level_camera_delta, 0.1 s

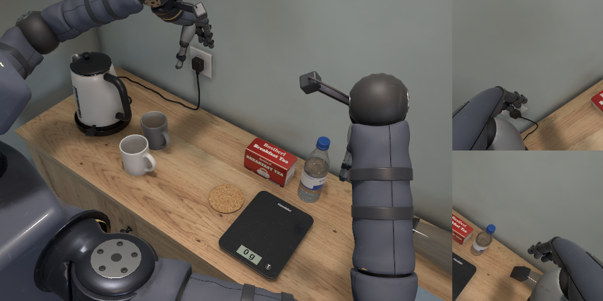R 252 515 495, 0 100 0, 58 0 82, 96, tips 15 -12 123, 21 106 124, 4 106 125, -13 107 122, -28 104 102. L -58 544 851, 0 100 0, -58 0 -82, 96, tips 15 12 123, 21 -106 124, 4 -106 125, -13 -107 122, -28 -104 102. Camera 902, 2 72 69, 100 -3 0

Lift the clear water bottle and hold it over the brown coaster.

Lm500502500
